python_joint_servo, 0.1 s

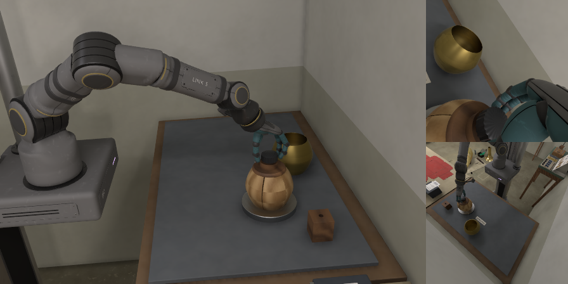R joints 41 52 56 95 -65 26 22, 592 42 169, -1 -2 -100, 94 34 -2, 49, tips 13 8 105, 18 70 105, 3 70 106. Torso joints 585. Base. Camera 425 -871 694, 2 89 -46, 100 -6 -5
arm.servo_j([0.719, 0.910, 0.978, 1.654, -1.129, 0.455, 0.387])
arm.gripper.move(0.049)
arm.move_thumb(0.013, 0.008, 0.105)
arm.move_index(0.018, 0.070, 0.105)
arm.move_middle(0.003, 0.070, 0.106)
torso.move(0.585)
base.move(0.000, 0.000, 0.000)

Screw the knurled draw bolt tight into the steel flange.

arm.servo_j([0.853, 1.284, 1.312, 1.430, -0.939, 0.778, -0.522])
arm.move_middle(0.004, 0.070, 0.106)
